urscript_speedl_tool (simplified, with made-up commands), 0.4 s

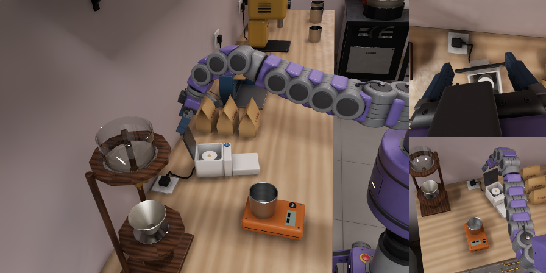R -139 668 1009, -47 88 1, 3 1 100, 94. Base. Camera 898, -5 59 80, 100 8 0

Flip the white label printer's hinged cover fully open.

speedl(in_tool([-0.091, -0.002, -0.138, 0.00, 0.00, 0.00]), a=5)
rq_move(1)
set_base([0.000, 0.000, -0.003])
